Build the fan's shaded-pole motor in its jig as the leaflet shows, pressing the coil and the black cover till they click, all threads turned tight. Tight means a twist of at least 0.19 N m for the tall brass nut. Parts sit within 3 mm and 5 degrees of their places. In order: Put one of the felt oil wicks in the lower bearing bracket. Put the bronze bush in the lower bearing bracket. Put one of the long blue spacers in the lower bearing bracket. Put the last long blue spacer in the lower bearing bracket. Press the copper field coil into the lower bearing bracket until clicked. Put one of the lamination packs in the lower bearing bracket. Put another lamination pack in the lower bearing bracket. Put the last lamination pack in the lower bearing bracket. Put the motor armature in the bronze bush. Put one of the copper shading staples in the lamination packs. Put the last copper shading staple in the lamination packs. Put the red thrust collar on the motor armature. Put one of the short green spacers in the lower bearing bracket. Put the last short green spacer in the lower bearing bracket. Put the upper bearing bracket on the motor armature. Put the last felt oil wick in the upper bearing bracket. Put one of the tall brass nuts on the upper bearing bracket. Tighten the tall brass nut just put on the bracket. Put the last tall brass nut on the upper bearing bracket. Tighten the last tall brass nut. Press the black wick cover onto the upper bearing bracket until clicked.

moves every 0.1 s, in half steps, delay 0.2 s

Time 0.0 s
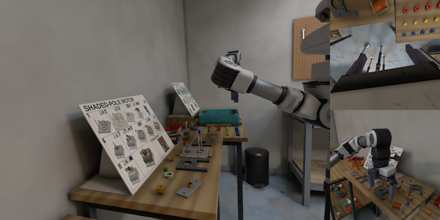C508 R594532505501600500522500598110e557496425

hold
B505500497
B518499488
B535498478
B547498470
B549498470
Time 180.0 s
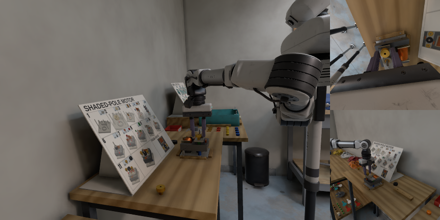C508 R531557434501600500400501503031e570503353

R500500500500386500500e502498499
R500500500500386500500e496508500
R500500500500386500500e501496502
R500500500500386500500e500500500
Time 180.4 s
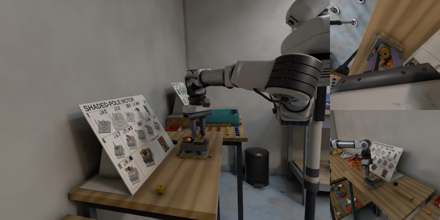C508 R531557434501600501421501439031e570503353

R500500500500386500500e504492500
R500500500500386500500e500500500
R500500500500386500500e497504499
R500500500502386499500e501502497
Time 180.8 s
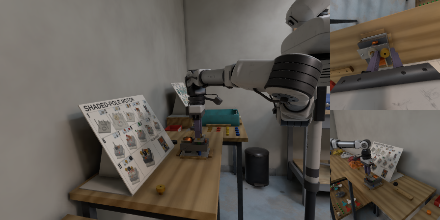C508 R531556434501600501487501401031e570502353

R500500500502386499500e500502500
R500500500500386500500e503494501
R500500500500386500500e495508502
R500500500499392498500e500498500
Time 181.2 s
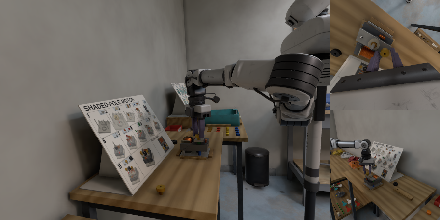C508 R531556434501600501561501421031e570503352

R500500500500430500500
R500500500500470500500
hold
R500500500500500500483
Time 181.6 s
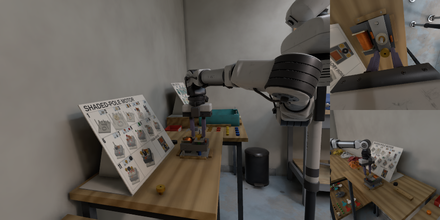C508 R531556434500600501595500469031e570502353

hold
hold
hold
hold
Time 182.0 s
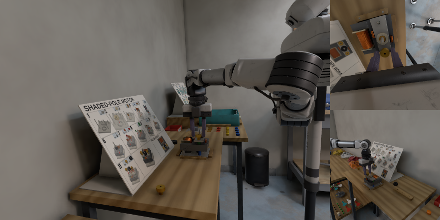C508 R531556434500600501595500470024e570502353

hold
R500500500500508500500
R500500500500544500500
R500500500500584500500
R500500500500608500500
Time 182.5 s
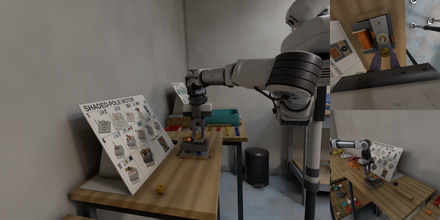C508 R531556434500600501594500466022e570503352

R500500500500612500500e475556498
R500500500500614500500e484536498
R500500500500614500500e491520500
R500500500500614500500e502498499
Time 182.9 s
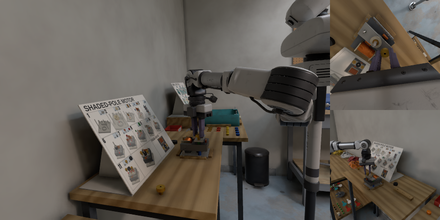C508 R531556434501600501548500412022e566512352

R500500500500614500500e500500500
R500500500500614500500e503492501
R500500500500614500500e500498500
R500500500500614500500e497508499
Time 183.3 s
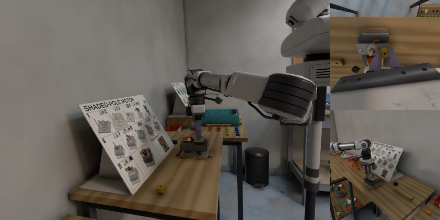C508 R531557434501600501472501404022e565512352

R500500500501614502500e498506501
R500500500501614502500e498506501
R500500500501614502500e504496498
R500500500501614502500e500502500
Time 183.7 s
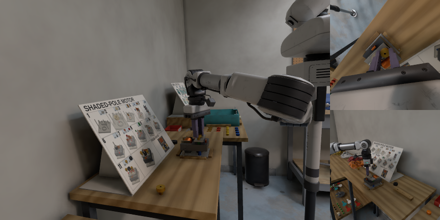C508 R531557434501600501408501460022e565513352

R500500500501614502500e503494501
R500500500501616502500e500502500
R500500500501616502500e504496498
R500500500501614502500e500502500
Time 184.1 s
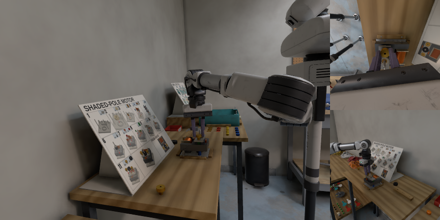C508 R531557434501600501407501537022e565513352

R500500500501614502500e504496498
R500500500501616502500e500504500
R500500500501616502500e502500499
R500500500501616502500e496512500
